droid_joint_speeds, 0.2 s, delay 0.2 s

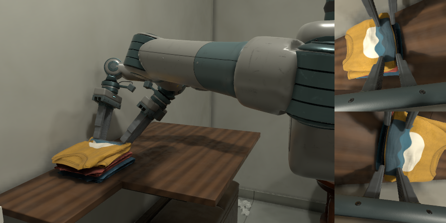R joints 81 24 -71 54 -85 85 -156, 790 -155 80, 1 41 -91, -6 91 41, 30. L joints 96 -21 -111 65 -110 92 84, 677 -162 78, 53 38 -76, 6 -91 -41, 29. Torso joints 690. Base. Camera 87 738 403, 42 -88 -21, -90 -43 -1

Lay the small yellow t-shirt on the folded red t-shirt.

[0.11, -0.03, -0.14, 0.00, -0.16, 0.11, 0.08, 0.77, 0.02, 0.06, 0.11, 0.10, -0.03, -0.12, 0.14, 0.77, 0.000, 0.000, 0.000, 0.00]
